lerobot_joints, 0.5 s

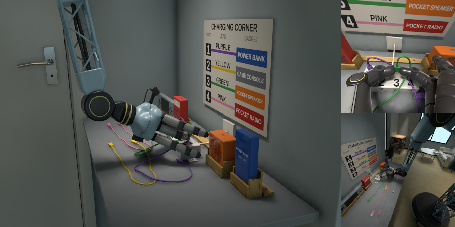R joints -53 70 -11 106 -159 58 -81, 701 490 63, 83 38 -40, 42 -91 1, 9, tips 0 -19 159, 30 94 176, 0 13 161, -30 95 176. Torso joints 632. Camera 773 -483 393, -11 96 -27, 99 11 -2
{"j1.pos": -53.2, "j2.pos": 70.1, "j3.pos": -11.3, "j4.pos": 106.1, "j5.pos": -159.0, "j6.pos": 58.4, "j7.pos": -81.1, "grip.pos": 6, "thumb_x.pos": 0.0, "thumb_y.pos": -19.3, "thumb_z.pos": 159.0, "index_x.pos": 30.3, "index_y.pos": 94.2, "index_z.pos": 176.0, "middle_x.pos": 0.0, "middle_y.pos": 12.8, "middle_z.pos": 160.7, "ring_x.pos": -30.3, "ring_y.pos": 95.0, "ring_z.pos": 176.3, "t1.pos": 632.2}

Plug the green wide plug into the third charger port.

{"j1.pos": -53.1, "j2.pos": 71.2, "j3.pos": -11.2, "j4.pos": 105.4, "j5.pos": -158.9, "j6.pos": 58.2, "j7.pos": -81.2, "grip.pos": 0, "thumb_x.pos": 0.0, "thumb_y.pos": 0.0, "thumb_z.pos": 146.6, "index_x.pos": 30.3, "index_y.pos": 94.3, "index_z.pos": 175.9, "middle_x.pos": 0.0, "middle_y.pos": -17.2, "middle_z.pos": 138.7, "ring_x.pos": -30.3, "ring_y.pos": 95.5, "ring_z.pos": 176.0, "t1.pos": 631.6}
